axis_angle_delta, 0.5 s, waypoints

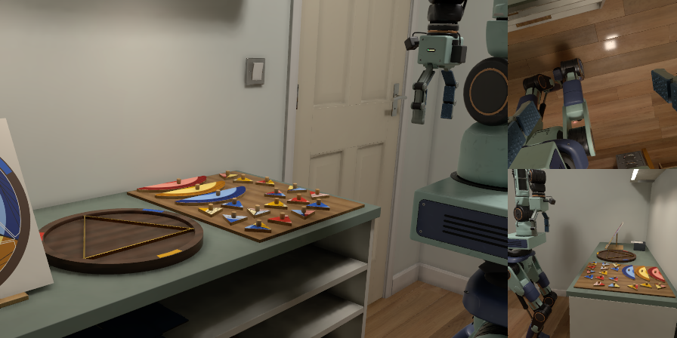R 255 -245 259, 0 0 -100, 0 -100 0, 138. Base. Camera -241 924 410, 64 -74 -22, -75 -66 4

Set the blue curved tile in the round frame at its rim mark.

position: 0.1 0.1 0.0; rotation: -0.82 0.52 -0.23 0.1
base: 4.3 7.2 -0.5
